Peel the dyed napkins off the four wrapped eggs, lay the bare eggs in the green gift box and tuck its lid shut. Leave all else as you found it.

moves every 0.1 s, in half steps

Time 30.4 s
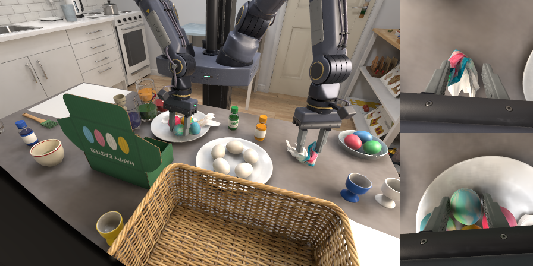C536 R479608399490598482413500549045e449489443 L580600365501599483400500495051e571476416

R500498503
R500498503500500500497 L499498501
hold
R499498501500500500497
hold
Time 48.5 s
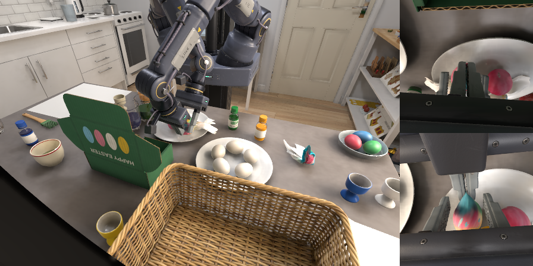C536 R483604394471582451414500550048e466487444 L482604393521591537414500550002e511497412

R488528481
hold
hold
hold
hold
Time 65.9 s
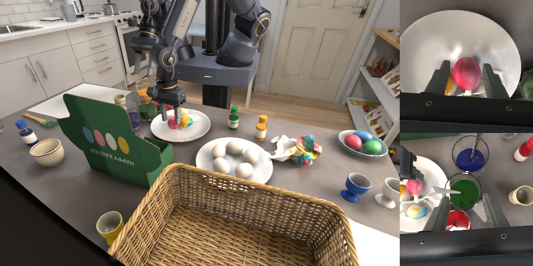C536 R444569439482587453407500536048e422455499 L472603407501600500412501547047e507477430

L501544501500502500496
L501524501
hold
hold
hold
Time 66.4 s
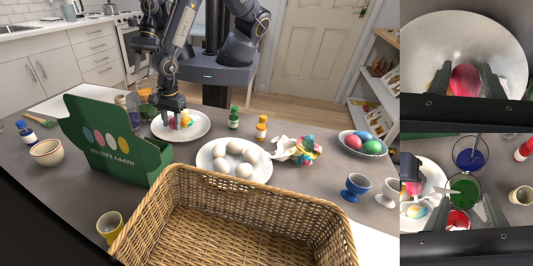C536 R444569439482587453407500536048e422455499 L472608407501600500412501547043e504481428

L501498501499500501496
hold
L501500501500500500496
hold
L501498501500500500496
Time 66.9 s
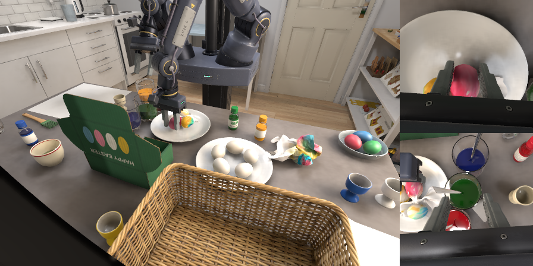C536 R444569439482587453407500536048e422455499 L472608407500600500412500547036e504481428

L501498501
L501498501500500500496
hold
L501500501500500500496
hold
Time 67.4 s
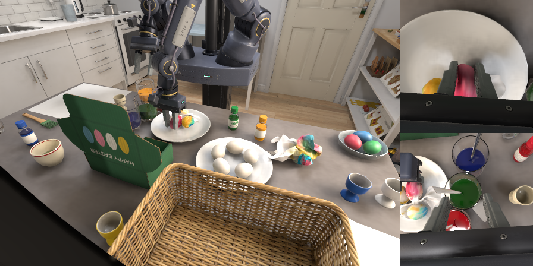C536 R444569439482587453407500536048e422455499 L472608407501600500412501547025e504481428

L503498500500500500496
hold
L501498501500500500496
hold
L501500501500500500496
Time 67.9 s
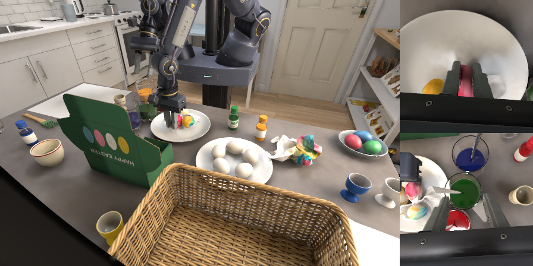C536 R444569439482587453407500536048e422455499 L472608407501600500412501547013e504481428

hold
L501498501499500501497
hold
L501498501500500500497
hold
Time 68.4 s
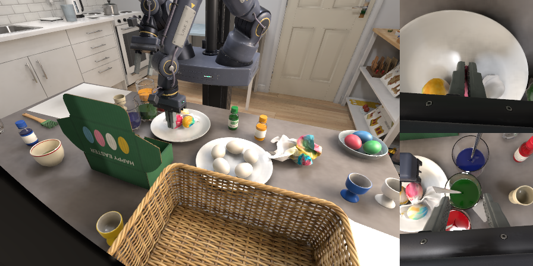C536 R444569439482587453407500536048e422455499 L472608407500600500412501547004e504481428

L501500501500500500497
hold
hold
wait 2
L501498501500500500506
R507500499 L501498499503500500504
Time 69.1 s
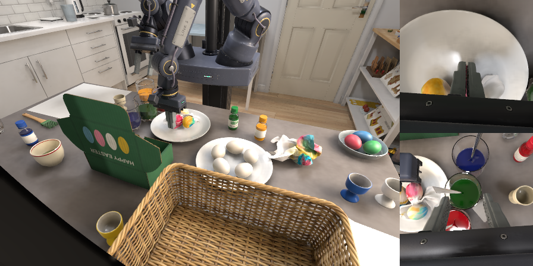C536 R444569439482587453407500536048e422455499 L472608407501600500412501547002e504481428

R539508483499500501500e496518443 L506496489510494496500
R573518464494500503500e507534394 L510492479520488492500
R587524455494500503500 L511492473524488491500
R592522457494500503500 L509490475526490489500
R591520460493500501500 L505488476524490488500
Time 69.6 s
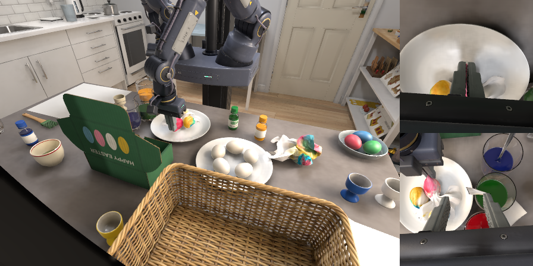C536 R462574430480585450407500536048e427463474 L474606402507598517408500540002e509486420

R589522460493500501500 L501490477526492489500
R587524458 L498492477529496489500
R579526455496500501500 L495492480527500491500
R538542444496498501500 L495494489516500493500
R494560433 L500498497506500497500
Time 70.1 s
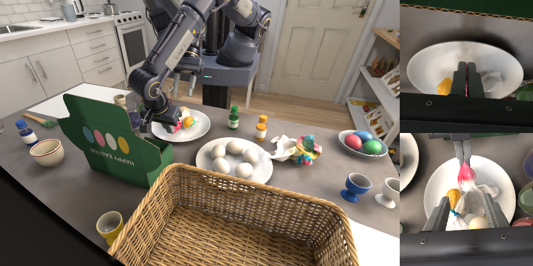C536 R482582417479582447407500536048e443475454 L473604396515591539407500536002e509499413

R472570430
R470572431 L500498503
R476562443
R480552456
R481552460
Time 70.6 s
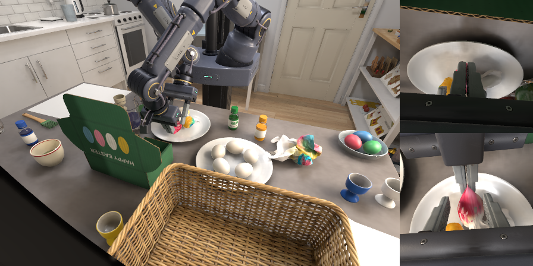C536 R475600400479582447407500536048e441490444 L473604396515591539407500536002e509499412

R484548466500500500494
R491530479
hold
hold
R500498503499500499494
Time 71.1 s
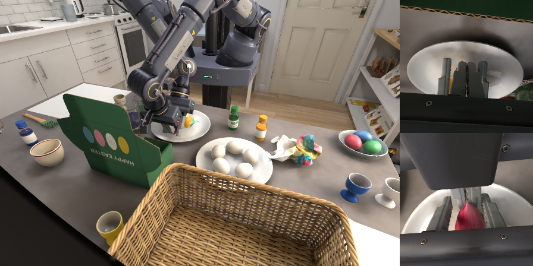C536 R473607395479582447407500536042e441496441 L473604396515591539407500536002e509499412

hold
R499498501500500500494
hold
R501498501499500501497
hold
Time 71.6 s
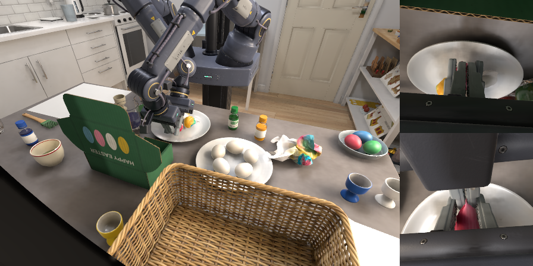C536 R473607395479582447407500536028e441496441 L473604396515591539407500536002e509499412

R501500501500500500500
hold
R500498503
hold
hold
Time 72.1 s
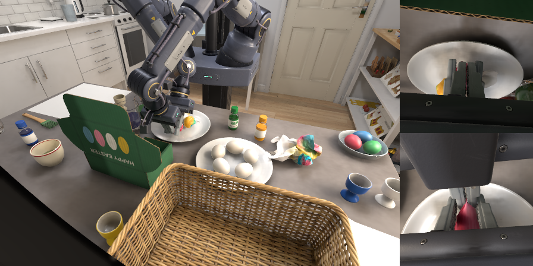C536 R473607395479582446407500536028e441496441 L473604396515591539407500536002e509499412

hold
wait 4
L497494494497500500500
L495488489496500501500
L495486486496500501500
L495486486496500501500
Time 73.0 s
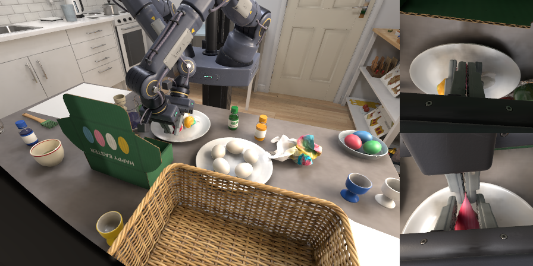C536 R473607395479582446407500536027e441496441 L473603394515592537407500536002e509499413

L493484484496500501500
R501500504500500500497 L495484483494500503500
L492482480489500505500
R503500503500500500494 L492482480484500507500
L493482481483500505500
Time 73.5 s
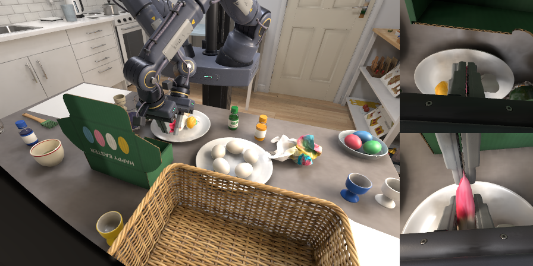C536 R473607395479582446407500536021e441496441 L470599389511595528407500536002e509495414

L493480479481500507500
L488476470476500509500
L485468461470500512500
L491462462470500512500
L499458465470500512500
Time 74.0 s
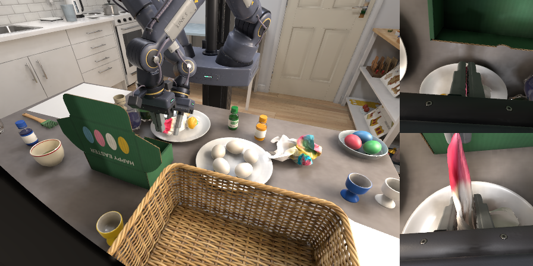C536 R473607395479582446407500536021e441496441 L468591379502600505407500537002e511485419

L516452471477500508500
L532448478486498505500
L537448484491500503500
L540448487493500501500
L541446485491500503500
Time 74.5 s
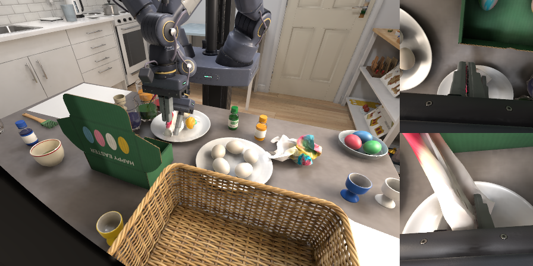C536 R473607395479582446407500536021e441496441 L476577374497600492407500536002e520473424

L541446485491500503500
L540448487494500503500
L538450488494500503500
L523472495496500501500
L508490500
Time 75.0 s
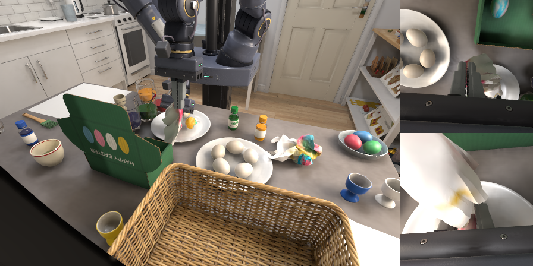C536 R473607395479582446407500536021e441496441 L485567371495599487407500536002e530465428

hold
hold
hold
hold
hold
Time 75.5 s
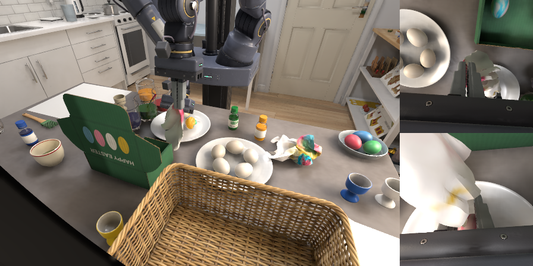C536 R473607395479582446407500536021e441496441 L485567371495599487407500536002e530465429

hold
hold
hold
hold
R499494501501500499505 L532468502497494500500
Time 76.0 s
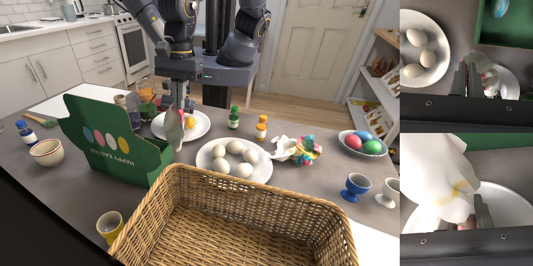C536 R473607395479582446407500536021e441496441 L486566371495599487407500536002e530465429

R499490501504500499509 L565440504496488501500
R503488503504500499500 L580430506496486501500
R501490501504500499514 L585438505497484500500
R499490501504500499500 L589454501499484501500
R499490501504500499504 L596470499500486500500
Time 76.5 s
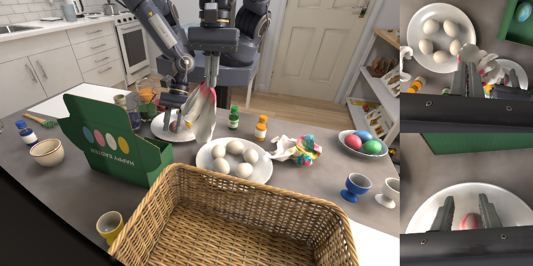C536 R473604395480584450407500536035e440494442 L506552371496598483403500524002e546455439

R501490501504500499500 L602484497500486500500
R501490501504500499504 L602494497500486500500
R501488504506498497500 L601500495499488499500
R500488506506498497504 L602500497500488497500
R500488508506498497500 L603500495501486499500
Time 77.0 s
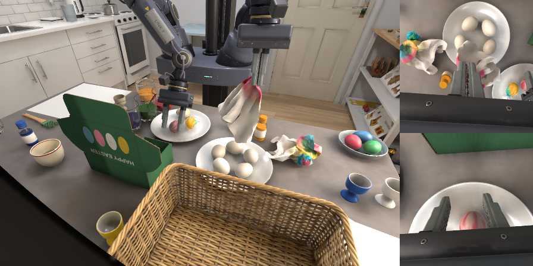C536 R473601395483587454406500535047e438491444 L537550369498598483401500510002e558453444

R500490508506498497503 L602500497500486500500
R501488507507496499500 L602500497500486500500
R503488509507496499504 L602500497500486500500
R503488509507496496500 L600510498499486499500
R500488508507498496500 L599522502499488499500
